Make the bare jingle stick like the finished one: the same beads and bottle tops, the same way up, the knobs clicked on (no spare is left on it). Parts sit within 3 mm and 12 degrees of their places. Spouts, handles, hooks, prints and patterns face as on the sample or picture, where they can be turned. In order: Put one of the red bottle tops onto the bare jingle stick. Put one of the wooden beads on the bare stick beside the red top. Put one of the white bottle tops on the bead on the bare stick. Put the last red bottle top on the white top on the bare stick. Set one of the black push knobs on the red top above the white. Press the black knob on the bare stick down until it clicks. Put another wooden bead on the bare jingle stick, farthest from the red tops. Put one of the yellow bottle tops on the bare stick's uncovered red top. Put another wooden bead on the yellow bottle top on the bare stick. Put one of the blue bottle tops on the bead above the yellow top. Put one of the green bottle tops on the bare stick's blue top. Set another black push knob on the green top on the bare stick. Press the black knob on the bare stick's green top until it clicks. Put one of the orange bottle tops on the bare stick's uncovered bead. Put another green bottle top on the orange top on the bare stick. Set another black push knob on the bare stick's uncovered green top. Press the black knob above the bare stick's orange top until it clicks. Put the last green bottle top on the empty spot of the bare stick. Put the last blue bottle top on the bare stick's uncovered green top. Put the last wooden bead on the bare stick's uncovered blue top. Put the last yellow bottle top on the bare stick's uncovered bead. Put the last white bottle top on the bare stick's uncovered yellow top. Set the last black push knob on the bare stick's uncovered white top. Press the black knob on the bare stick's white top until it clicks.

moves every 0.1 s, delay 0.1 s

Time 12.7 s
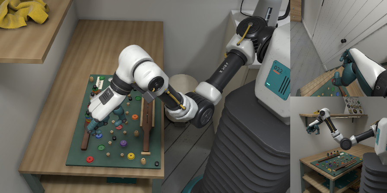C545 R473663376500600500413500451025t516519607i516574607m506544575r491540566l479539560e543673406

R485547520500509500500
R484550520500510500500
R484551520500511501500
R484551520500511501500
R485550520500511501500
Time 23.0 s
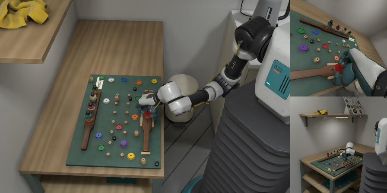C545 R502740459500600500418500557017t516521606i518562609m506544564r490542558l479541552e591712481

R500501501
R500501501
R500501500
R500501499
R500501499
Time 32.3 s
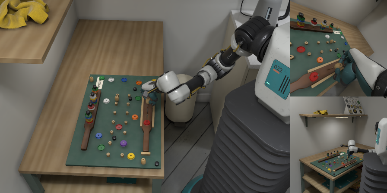C545 R505735475500600500439500579007t518531606i518562608m506545563r490542556l478542551e585703500

hold
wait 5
R499499498
hold
hold
R500499498
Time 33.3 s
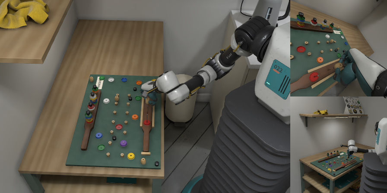C545 R505735475500600500439500579007t518531606i518562608m506545563r490542556l478542551e585704500

hold
hold
R499501496
R499504493
R499506493
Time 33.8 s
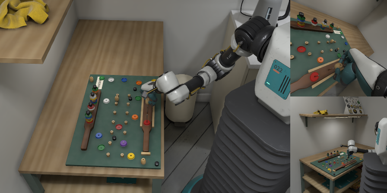C545 R504736474500600500439500579007t518531606i518562608m506545563r490542556l478542551e586705498

R500506496
R501505500
R501505502
R501505501
R500505499500500501500
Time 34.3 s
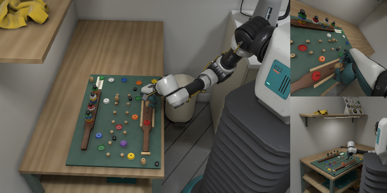C545 R504739474500600500439500579007t518531606i518562608m506545563r490542556l478542551e587706496

R500509498t498504498i501492496r500501499
R500513498
R500518498
R500520499
R500519499
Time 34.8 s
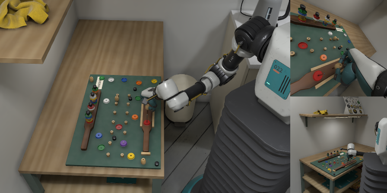C545 R504746474499600500439499579007t516531606i518562608m506545563r490543556l478542551e590707493

R500517499
R500511498
R500505499
hold
R500499499
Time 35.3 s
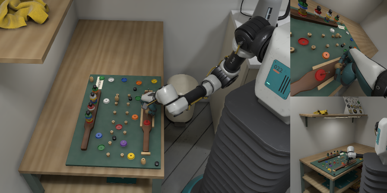C545 R504751474499600500439499579007t516531606i518562608m506545563r490543556l478542551e591708492

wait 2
Rt500502499i501496498
Rt500500499i500499500
Rt500498500i500502500
Rt500495501i500504500
Rt499490501i499511499m500499503r500499502l500499501
